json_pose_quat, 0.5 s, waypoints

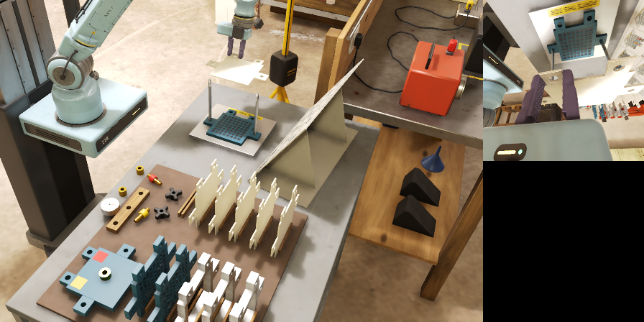R 512 266 233, 0 -21 -98, 100 1 0, 27. Base. Camera 1028 -958 962, -28 69 -66, 91 40 4
{"arm": {"position": [0.512, 0.266, 0.233], "rotation": [0.075, 0.698, 0.708, -0.073], "gripper": 0.027}, "base": [0.000, 0.000, 0.000]}

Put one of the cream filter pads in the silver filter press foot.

{"arm": {"position": [0.512, 0.263, 0.234], "rotation": [0.074, 0.698, 0.708, -0.072], "gripper": 0.000}, "base": [0.001, -0.088, 0.000]}
